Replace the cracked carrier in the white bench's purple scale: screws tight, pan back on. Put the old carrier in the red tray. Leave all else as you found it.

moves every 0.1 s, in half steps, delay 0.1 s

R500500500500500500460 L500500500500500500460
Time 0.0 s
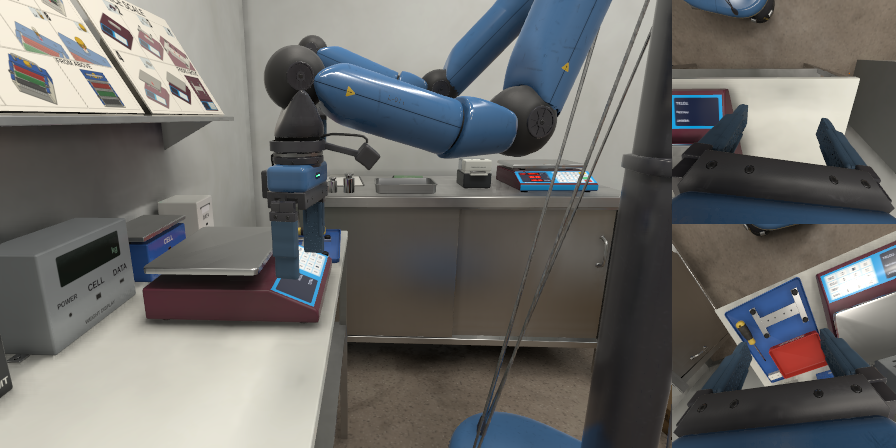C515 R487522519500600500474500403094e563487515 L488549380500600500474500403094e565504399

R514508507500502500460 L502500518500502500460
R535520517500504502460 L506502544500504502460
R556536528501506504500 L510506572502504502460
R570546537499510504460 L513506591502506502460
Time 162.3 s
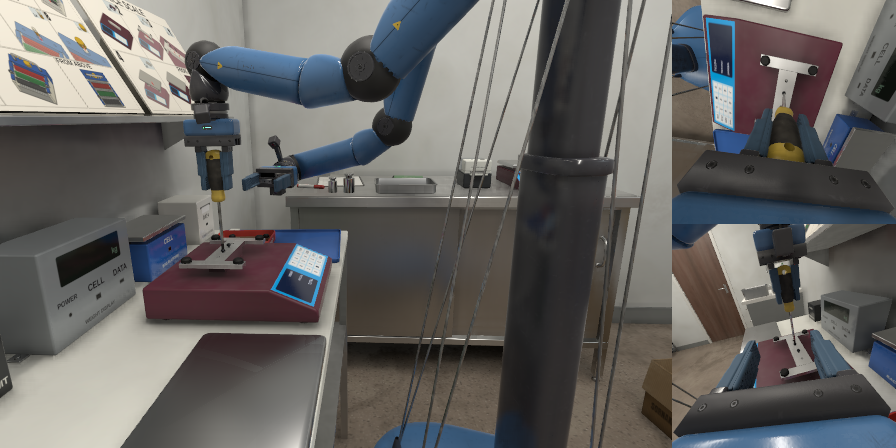C515 R455540489475506403403500525070e535507510 L441535451500600500401500511032e514484419

L500492500500406502500
L502496500500386502500
L502500500500382500500
L502500500500382500500
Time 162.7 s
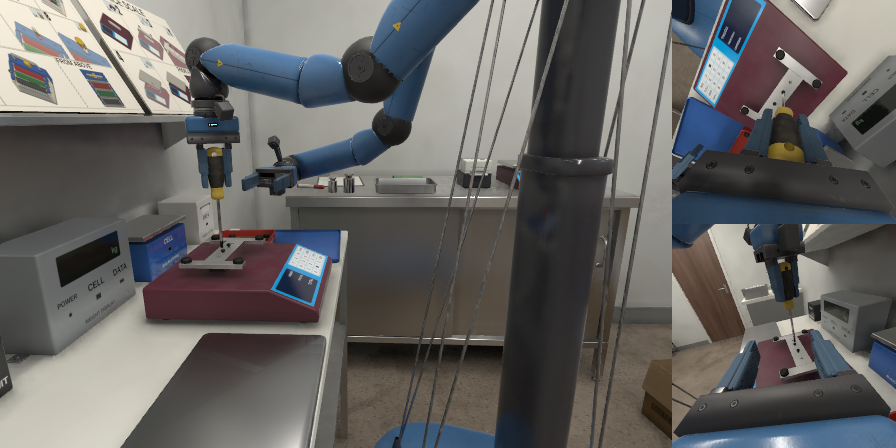C515 R455540489475506403403500525070e535507510 L441534451500600500417499445032e514484419

L500498500500382500500
L500500502500382500500
L502500502500384500500
L502498500500384500500
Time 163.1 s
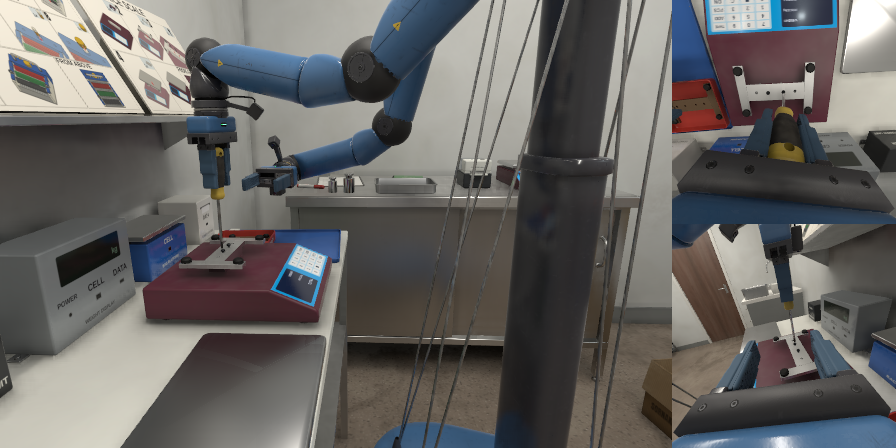C515 R455540489475506403403500525070e535507510 L441534451500600499492499400032e514484419

L502498500500382502500
L500498500500382502500
L500500500502382500500
L500498500502382500500
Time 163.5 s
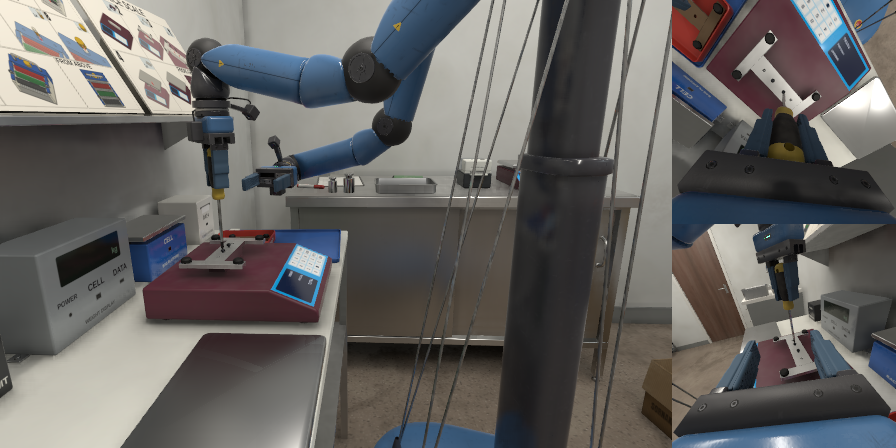C515 R455540489475506403403500525070e535507510 L442534451500600500572500431032e514484419

L500500500500390500500
L500506502500432500500
L500512502500486500500
L502508500500546500500
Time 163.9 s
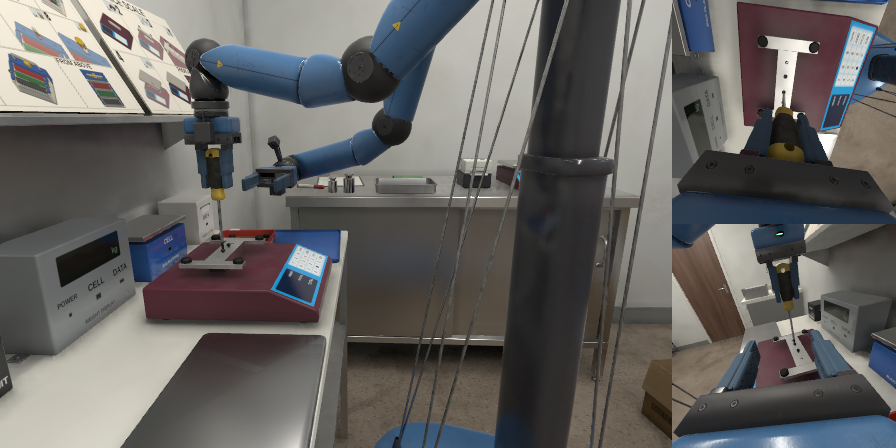C515 R455540489475506403403500525070e535507510 L441535451500600500599500487032e514484419

L502504498500594500500
L502504498500616500500
L500504498500620500500
L500504498500620500500
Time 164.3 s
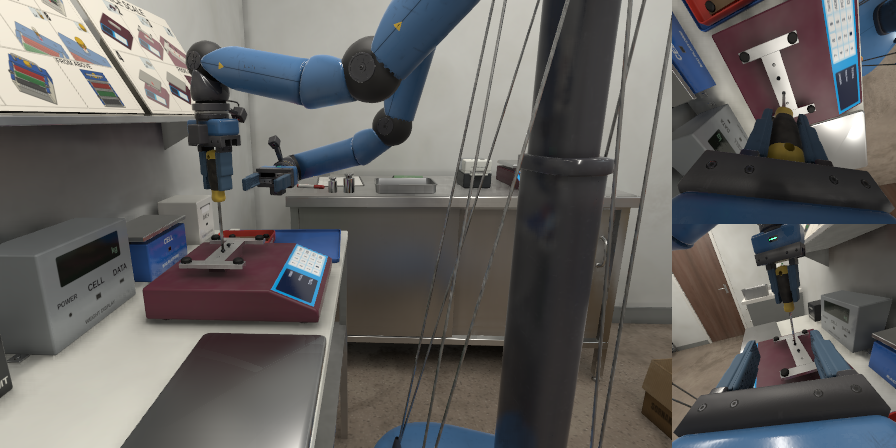C515 R455540489475506403403499525070e535507510 L442536451500600500568500427032e514484419

L500504498500620500500
L500504498498620500500
L500504500498620500500
L500504498500620500500
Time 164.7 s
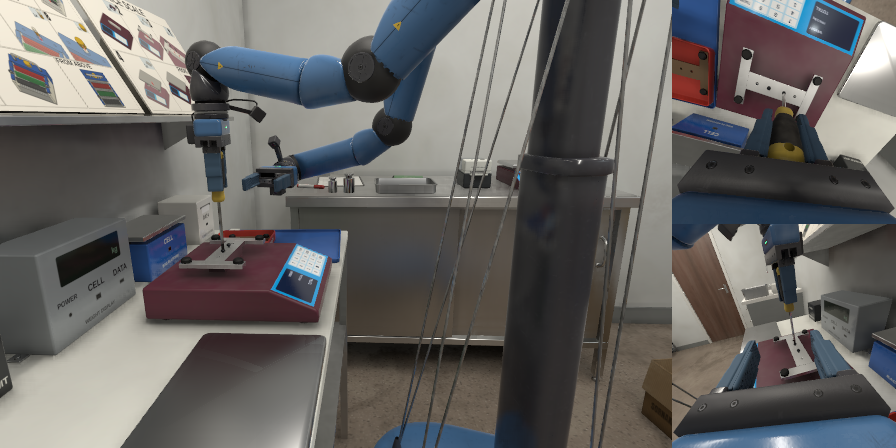C515 R455540489475506403403499525070e535507510 L442536451500600500497500400032e514484419

L500504498500620500500
L500504498500620500500
L500504500500620500500
L498504500500620500500
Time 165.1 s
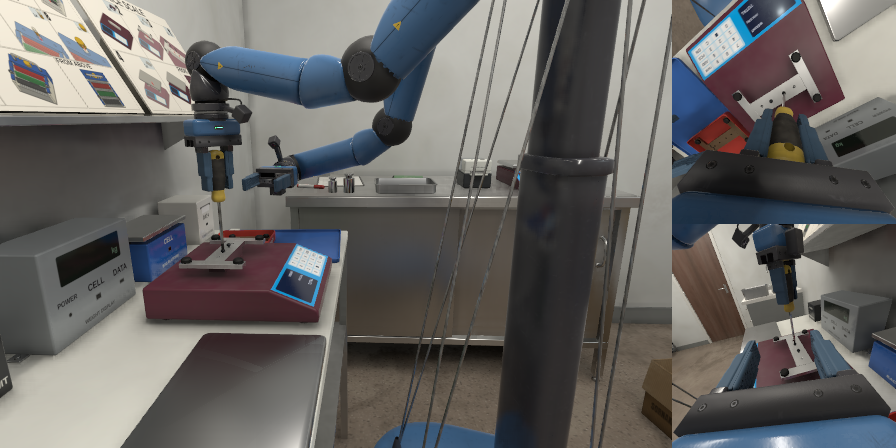C515 R455540489475506403403499525070e535507510 L441536451500600500420500441032e514484419

L500504500500612500500
L500504500500570500500
hold
hold
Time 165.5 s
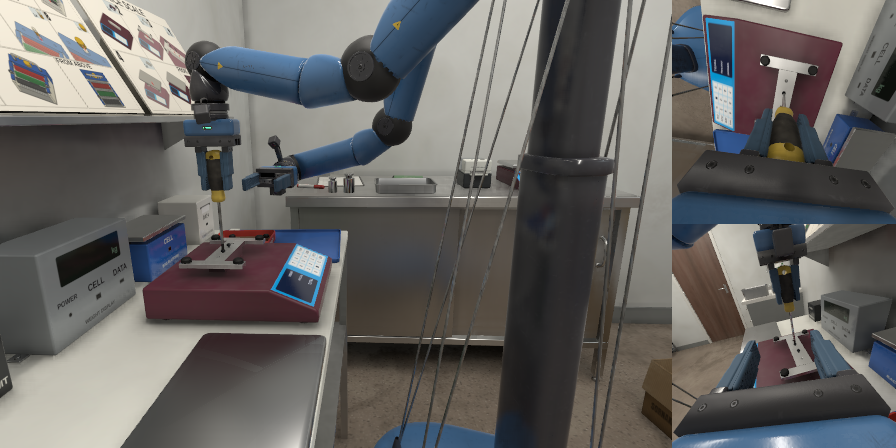C515 R455540489475506403403499525070e535507510 L441536451500600500400500510032e514484419

hold
L500498500
L500492500500494500500
L500490500500452500500
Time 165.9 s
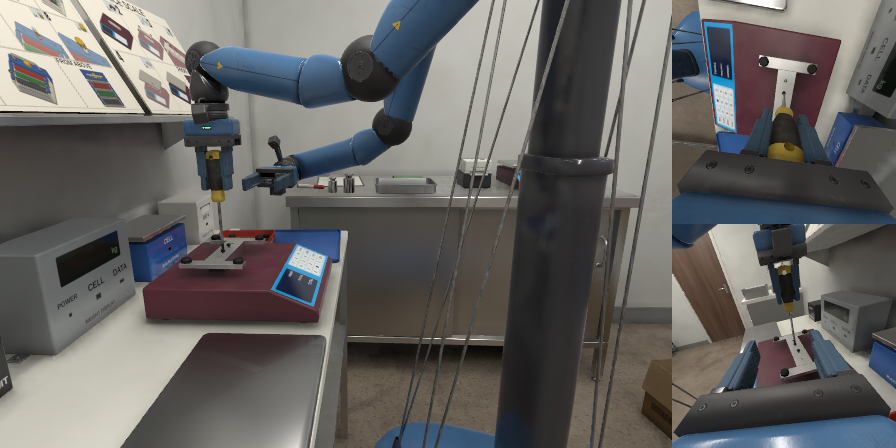C515 R455540489475506403403500525070e535507510 L441535451500600499401500511032e514484419

L500494500500406502500
L502496500500386502500
L502498500500384500500
L502500500500382500500
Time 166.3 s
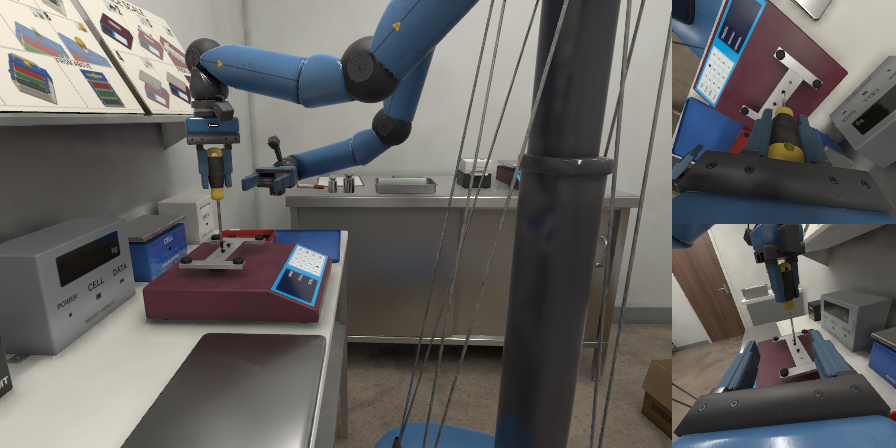C515 R455540489475506403403500525070e535507510 L441534451500600500411499454032e514484419

L502500500500382500500
L500500500500382500500
L500498500500382500500
L502498500500382502500
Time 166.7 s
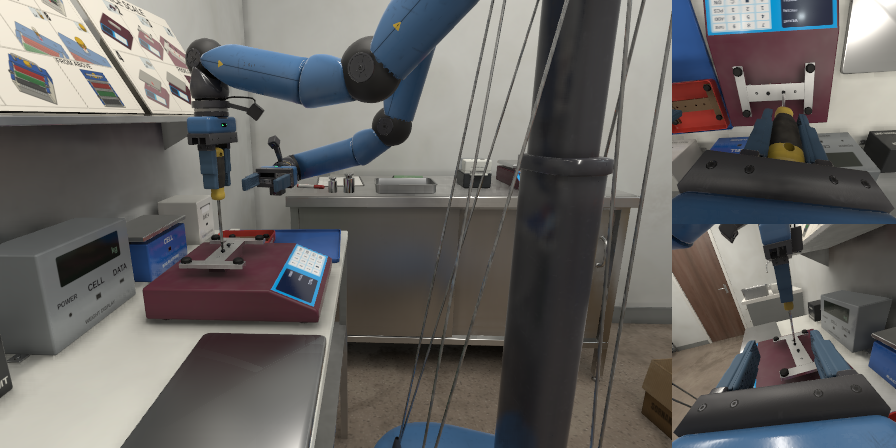C515 R455540489475506403403500525070e535507510 L441535451500600499481499402032e514484419

L502498500500382502500
L502500502500384500500
L500498502502384500500
L500498500500382500500
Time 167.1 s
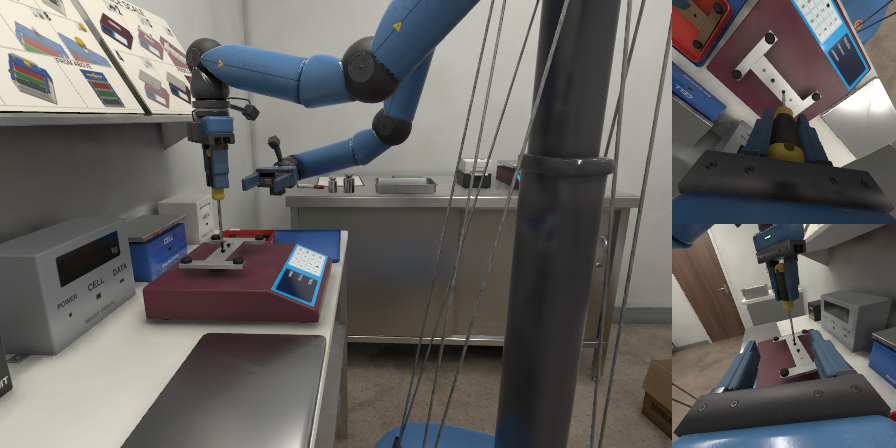C515 R455540489475506403403500525070e535507510 L442534451500600500572500431032e514484419

L500500500500390500500
L500506500500432502500
L500512500500484500500
L502510500500546500500
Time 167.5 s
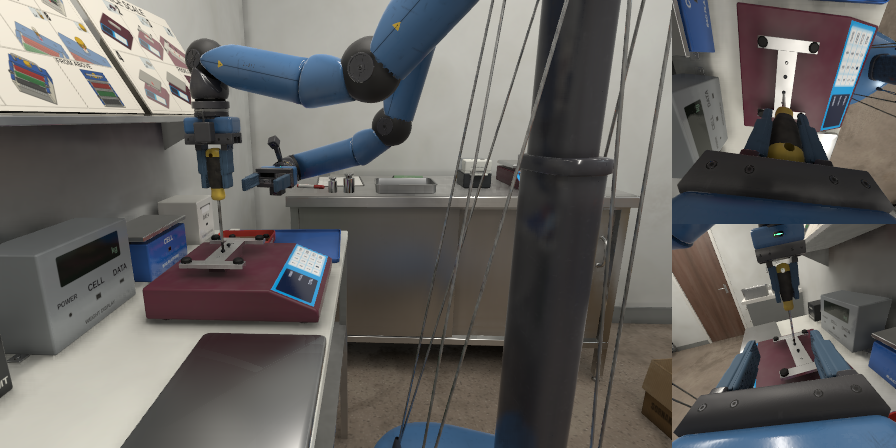C515 R455540489475506403403500525070e535507510 L441535451500600500599500487032e514484419

L502504500500594500500
L502504498500616500500
L500504498500620500500
L500504498500620500500
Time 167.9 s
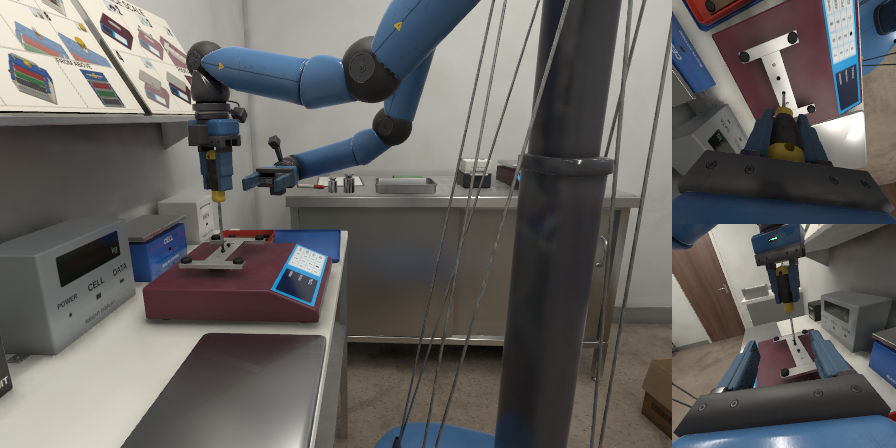C515 R455540489475506403403499525070e535507510 L442536451500600500576500435032e514484419

L500504498498620500500
L500504498500620500500
L500504498500618500500
L500504500500620500500
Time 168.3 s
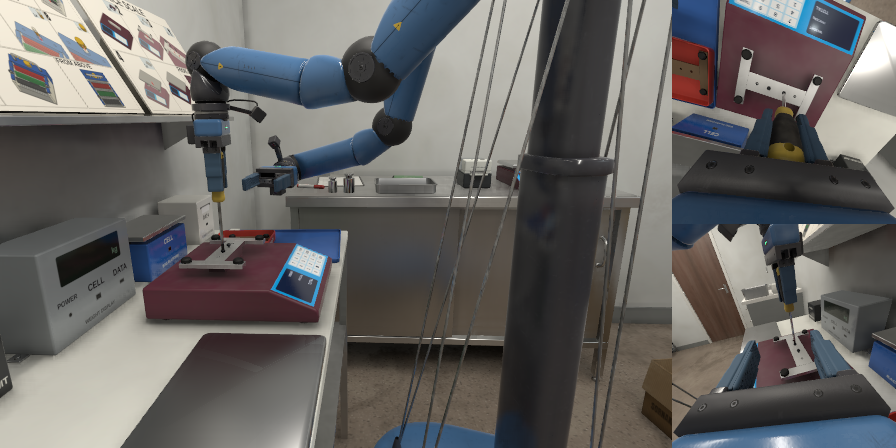C515 R455540489475506403403499525070e535507510 L441536451500600500497500400032e514484419

L500504500500620500500
L500504500500620500500
L500504500500620500500
L500504500500620500500
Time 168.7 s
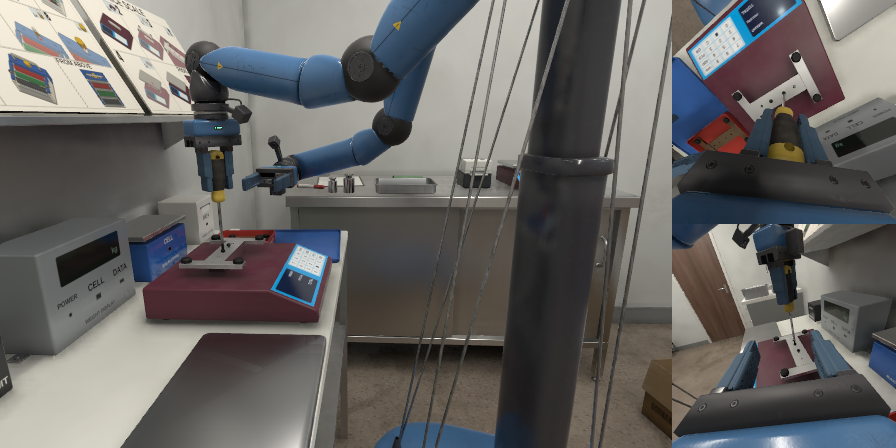C515 R455540489475506403403499525070e535507510 L441536451500600500414500450032e514484419

L500504500500612500500
L500498500500570500500
L500492500500518500500
L500490500500456500500
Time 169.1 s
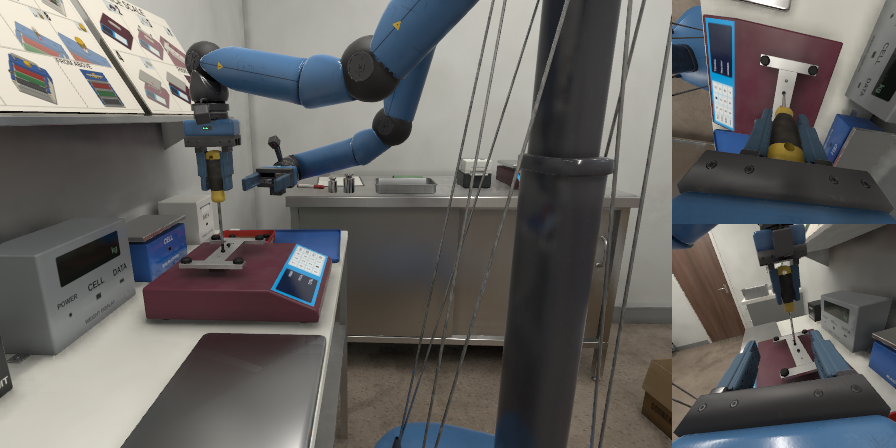C515 R455540489475506403403500525070e535507510 L441536451500600500400500510032e514484419

L500492500500406502500
L502496500500386502500
L502500500500384500500
L502500500500382500500
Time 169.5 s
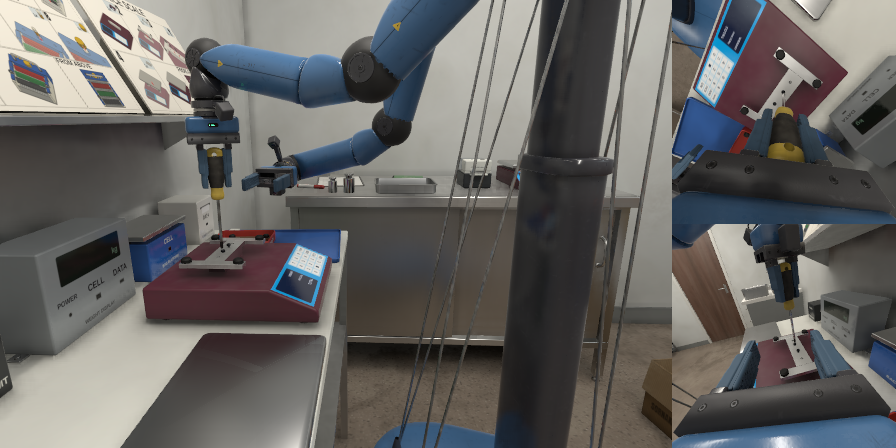C515 R455540489475506403403500525070e535507510 L441534451499600500411499454032e514484419

L500498500500382500500
L500500500500382500500
L502500500500382500500
L502498502500382500500
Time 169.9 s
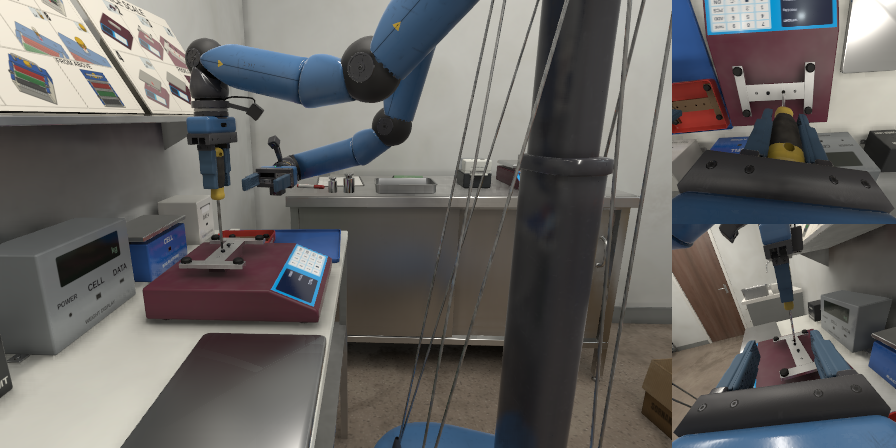C515 R455540489475506403403500525070e535507510 L441535451500600499480499402032e514484419

L502498502500384502500
L500498500500382502500
L500500500502382500500
L500498500502382500500
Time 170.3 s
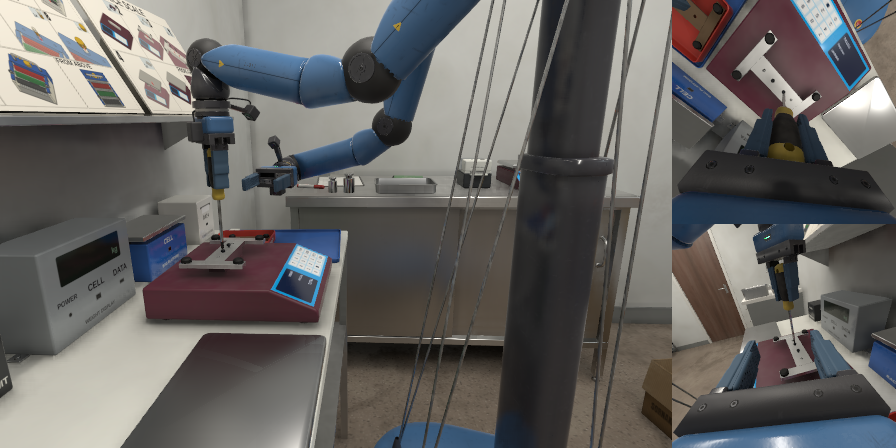C515 R455540489475506403403500525070e535507510 L441534451500600500573500431032e514484419

L500500500500390500500
L500506500500432500500
L500512500500486500500
L502510500500546500500
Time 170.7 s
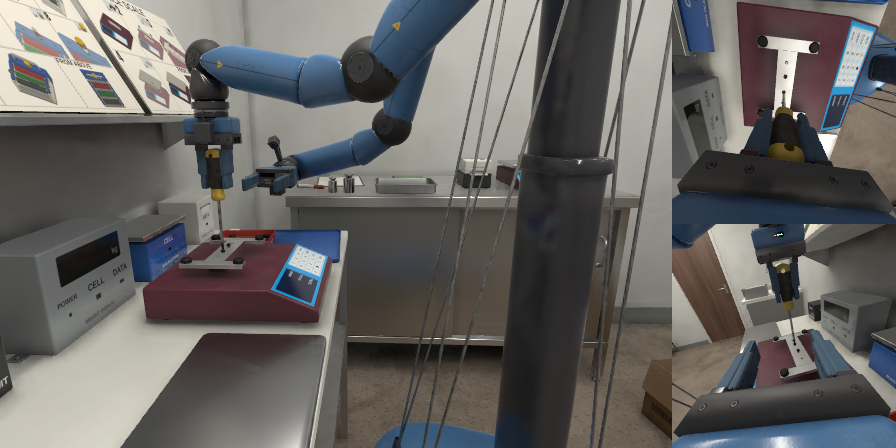C515 R455540489475506403403500525070e535507510 L441535451500600500599500487032e514484419

L502504500498594500500
L502504500500616500500
L500504498500620500500
L500504498500620500500
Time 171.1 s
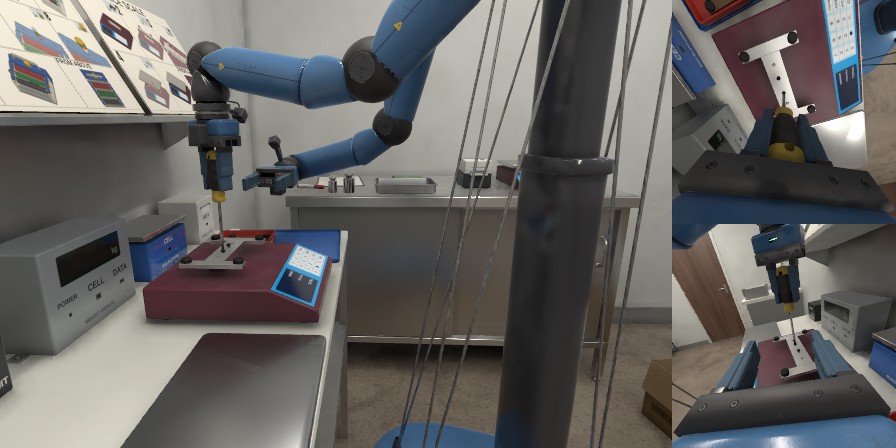C515 R455540489475505403403499525070e535507510 L442536451500600500576500435032e514484419

L500504498500620500500
L500504498500618500500
L500504498500618500500
L500504500500620500500
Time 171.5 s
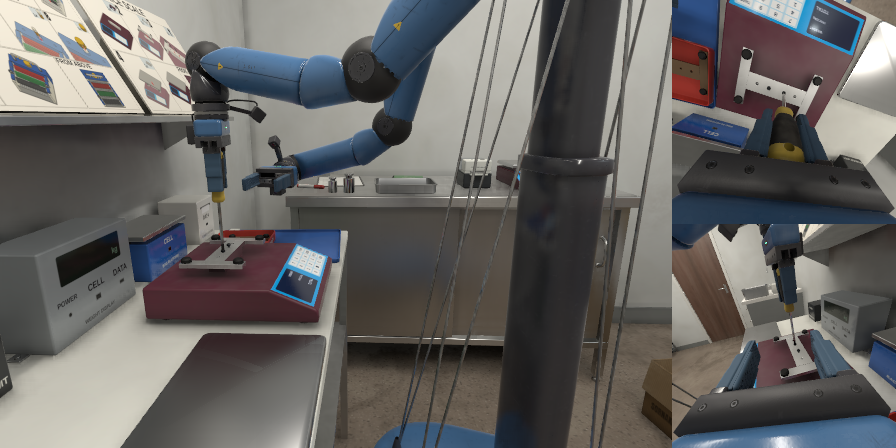C515 R455540489475506403403499525070e535507510 L441536451500600500497500400032e514484419

L500504500500622500500
L500504500500620500500
L500504500500620500500
L500504500500620500500
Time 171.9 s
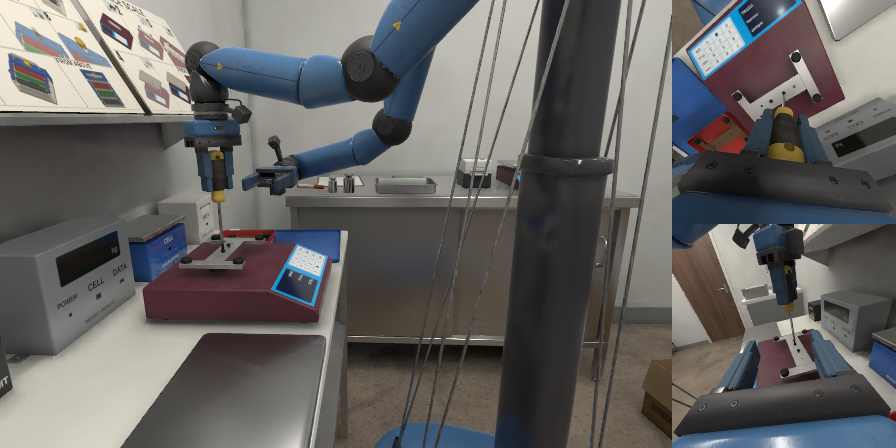C515 R455540489475506403403499525070e535507510 L441536451500600500420500440032e514484419

L500504500500612500500
L500504500500570500500
L500504500500526500500
hold
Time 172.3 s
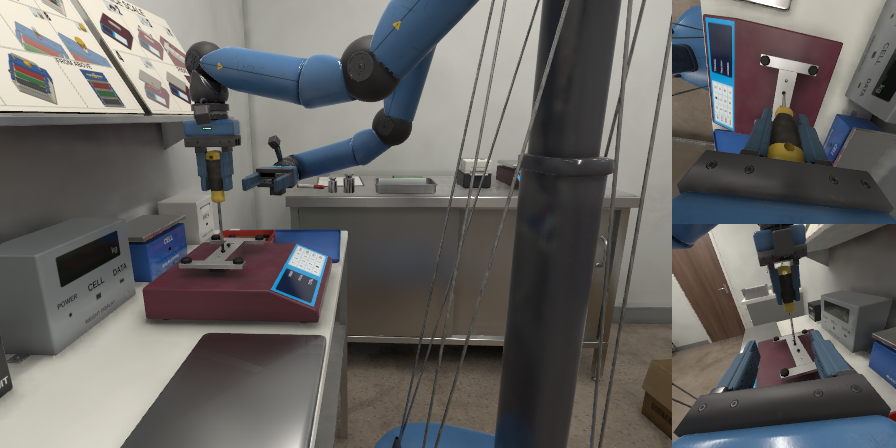C515 R455540489475506403403499525070e535507510 L441536451500600500400500510032e514484419

hold
L500498500
L500492500500492500500
L500490500500450500500
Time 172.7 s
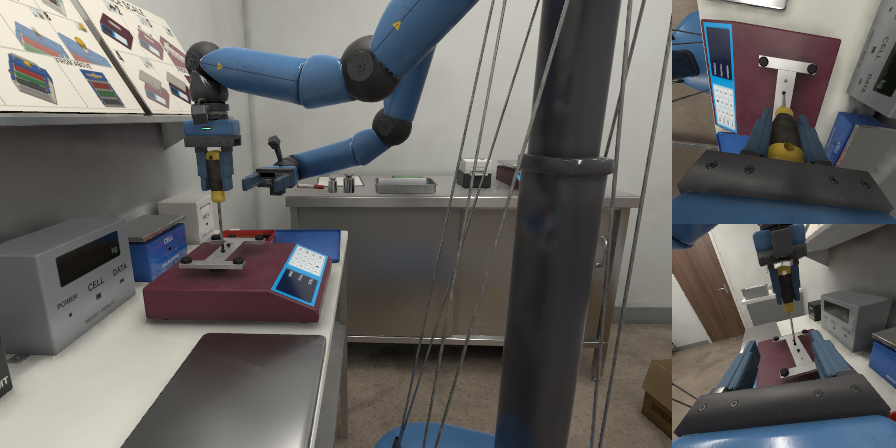C515 R455540489475506403403500525070e535507510 L441536451500600500401500511032e514484419

L500494500500406502500
L502496500500388502500
L504498499500384500500
L502500500500382500500
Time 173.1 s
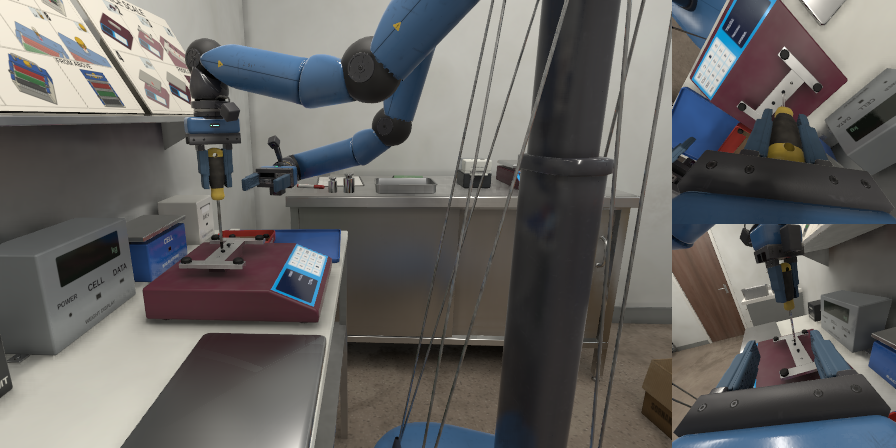C515 R455540489475506403403500525070e535507510 L441534451500600500417500445032e514484419

L500500500500382500500
L500500500500382500500
L500498500500382500500
L502498500500382500500
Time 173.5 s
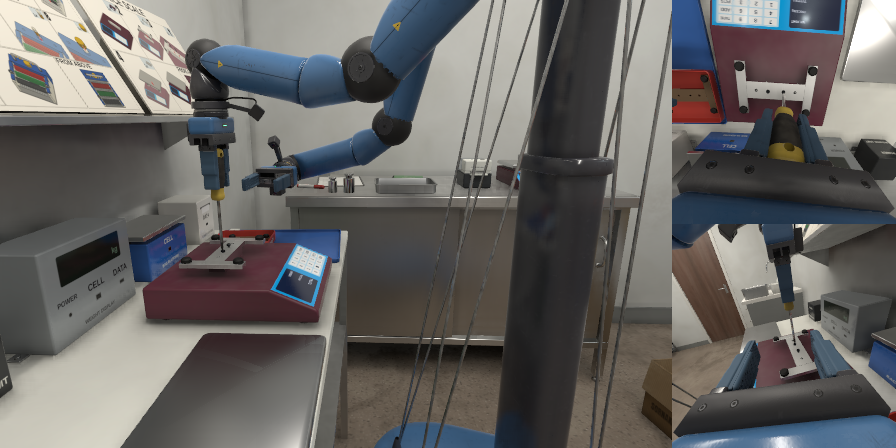C515 R455540489475506403403500525070e535507510 L441535451500600499492499400032e514484419

L502498502500382500500
L502500502500382502500
L500498500500384502500
L500498500500384500500
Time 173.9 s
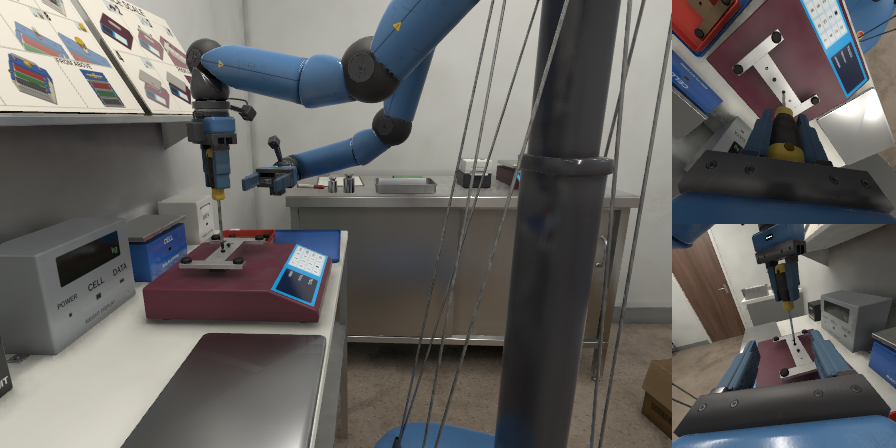C515 R455540489475506403403500525070e535507510 L442535451500600499573500431032e514484419

L500500500500390500500
L500508500500432500500
L500512500500484500500
L502508500500546500500
